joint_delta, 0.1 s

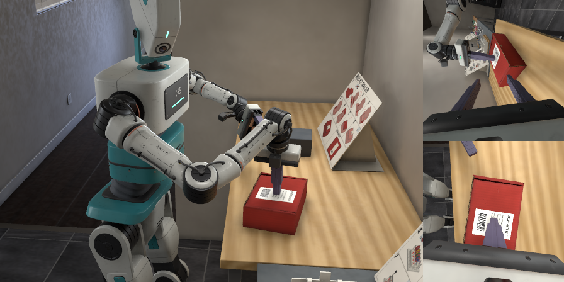R joints 67 20 -61 92 75 -97 155, 473 -20 85, 0 26 -97, 100 -1 0, 0. L joints -29 67 8 138 89 -22 66, 403 155 141, 59 -74 -32, -30 17 -94, 77. Torso joints 400. Base. Camera 685 -1436 830, -26 89 -38, 96 29 1

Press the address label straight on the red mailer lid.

R496500497497497504497500 L477480564475609451401523 B500500500
